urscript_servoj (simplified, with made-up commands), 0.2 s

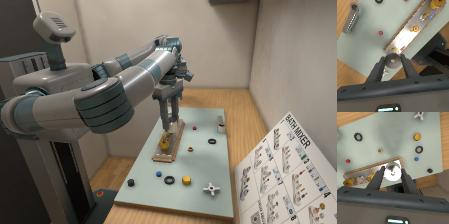R joints 104 19 -85 105 -75 96 -70, 527 -16 180, 1 0 -100, -39 -92 -1, 51. L joints 114 50 -96 121 109 -93 32, 489 242 182, 1 0 -100, -63 -78 0, 51. Torso joints 599. Base. Camera 713 -698 556, -25 87 -42, 97 25 -5
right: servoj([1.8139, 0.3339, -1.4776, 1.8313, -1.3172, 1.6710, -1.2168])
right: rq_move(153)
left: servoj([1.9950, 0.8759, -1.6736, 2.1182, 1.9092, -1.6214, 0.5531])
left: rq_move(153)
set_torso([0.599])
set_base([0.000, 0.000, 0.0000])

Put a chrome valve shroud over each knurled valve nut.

right: servoj([1.8020, 0.3450, -1.4567, 1.9275, -1.3023, 1.6693, -1.2637])
right: rq_move(165)
left: servoj([1.9784, 0.8774, -1.6876, 2.1419, 1.8952, -1.5992, 0.6332])
left: rq_move(165)
set_base([0.000, 0.000, -0.0001])
